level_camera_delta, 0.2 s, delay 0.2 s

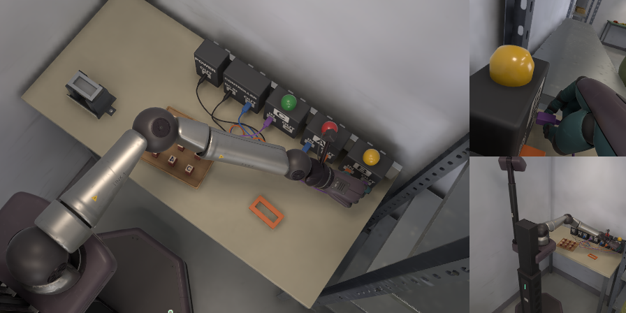R 335 1410 345, 45 87 20, 76 -25 -60, 0, tips 9 45 120, 14 67 126, 7 45 63, -10 43 56, -22 42 51. Camera 1461, 0 96 29, 100 0 0

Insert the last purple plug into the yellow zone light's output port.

R499499518501497499500t511531481i510451474m500500500r500499501l500500500
